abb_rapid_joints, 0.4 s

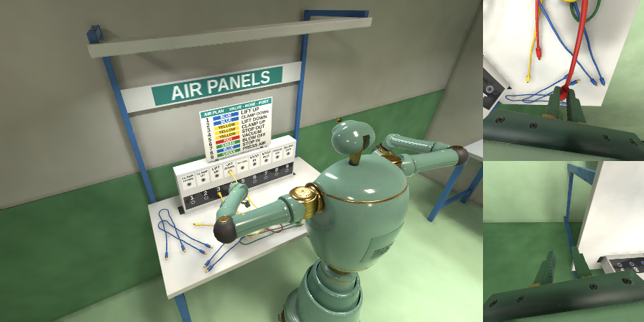R joints 83 116 -86 124 112 -65 10, 327 -496 208, 41 12 -91, -26 97 1, 31. L joints 90 91 -99 129 89 -105 145, 351 484 157, 15 41 -90, -94 35 0, 13. Torso joints 339. Base. Camera -470 731 1079, 76 -34 -55, -43 -90 -4
T_ROB_R: MoveAbsJ [83.1,115.8,-85.7,124.4,111.9,-64.5,9.8], vmax, fine, tool0;
T_ROB_R: g_MoveTo 31.1;
T_ROB_L: MoveAbsJ [90.4,91.4,-99.4,129.5,88.5,-104.9,145.0], vmax, fine, tool0;
T_ROB_L: g_MoveTo 13.3;
Set_torso [338.6];
Set_base [0.0,0.0,0.0];

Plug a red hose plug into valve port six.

T_ROB_R: MoveAbsJ [83.1,115.7,-85.7,124.4,111.9,-64.6,9.8], vmax, fine, tool0;
T_ROB_L: MoveAbsJ [93.4,86.9,-92.2,139.1,98.8,-115.2,144.5], vmax, fine, tool0;
T_ROB_L: g_MoveTo 0.3;
Set_base [-0.1,0.0,0.0];
